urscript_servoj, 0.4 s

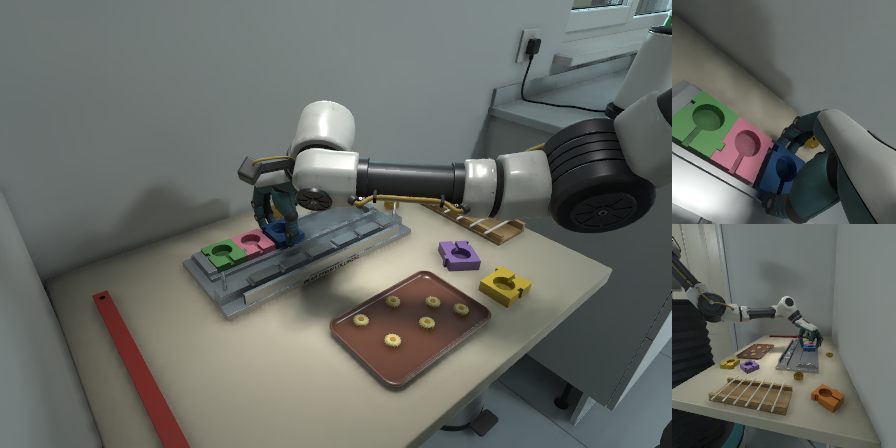R joints 22 25 66 -7 -63 50, 512 -520 34, 0 -3 -100, 60 -80 3, 53, tips 15 13 124, 24 80 125, 7 80 125, -10 43 56, -22 42 51. Torso joints 426. Base. Camera 447 88 425, -4 -85 -53, -100 4 2
servoj([0.3779, 0.4304, 1.1509, -0.1178, -1.1004, 0.8799])
rq_move(115)
set_thumb([0.015, 0.013, 0.124])
set_index([0.024, 0.080, 0.125])
set_middle([0.007, 0.080, 0.125])
set_ring([-0.010, 0.043, 0.056])
set_little([-0.022, 0.042, 0.051])
set_torso([0.426])
set_base([0.000, 0.000, 0.0000])

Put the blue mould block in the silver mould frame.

servoj([0.4065, 0.4238, 1.1205, -0.1073, -1.1101, 0.8610])
rq_move(154)
set_thumb([0.016, 0.036, 0.120])
set_index([0.023, 0.070, 0.124])
set_middle([0.006, 0.068, 0.123])
set_little([-0.021, 0.041, 0.052])
set_base([0.000, 0.000, 0.0004])
